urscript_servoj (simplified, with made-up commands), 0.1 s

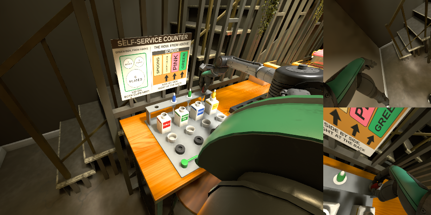R joints 49 88 -56 55 95 -45 -2, 405 -757 127, 0 0 -100, 85 -53 0, 10, tips 15 33 124, 24 58 125, 6 58 125, -10 40 62, -21 40 57. L joints 22 117 25 100 117 -93 20, 326 375 537, 0 0 -100, -100 0 0, 96, tips 15 12 123, 21 -106 124, 4 -106 125, -13 -107 122, -28 -104 102. Torso joints 400. Base. Head -45 36. Camera 67 -62 525, 57 -57 -59, -71 -71 1
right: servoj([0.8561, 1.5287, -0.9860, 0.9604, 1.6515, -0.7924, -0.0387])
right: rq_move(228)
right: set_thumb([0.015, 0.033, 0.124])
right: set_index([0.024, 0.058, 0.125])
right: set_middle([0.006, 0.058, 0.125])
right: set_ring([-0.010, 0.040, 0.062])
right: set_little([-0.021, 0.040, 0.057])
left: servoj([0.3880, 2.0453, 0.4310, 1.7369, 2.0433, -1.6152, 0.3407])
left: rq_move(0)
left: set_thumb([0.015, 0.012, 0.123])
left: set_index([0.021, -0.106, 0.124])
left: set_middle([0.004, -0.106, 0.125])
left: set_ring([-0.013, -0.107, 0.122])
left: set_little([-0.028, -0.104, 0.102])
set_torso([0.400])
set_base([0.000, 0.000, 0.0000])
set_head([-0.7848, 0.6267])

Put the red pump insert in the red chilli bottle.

right: servoj([0.8559, 1.5295, -0.9860, 0.9613, 1.6516, -0.7923, -0.0382])
right: rq_move(255)
right: set_thumb([0.016, 0.042, 0.121])
right: set_index([0.023, 0.052, 0.123])
right: set_middle([0.006, 0.054, 0.123])
right: set_ring([-0.010, 0.040, 0.060])
right: set_little([-0.021, 0.040, 0.055])
set_base([0.000, 0.000, 0.0001])
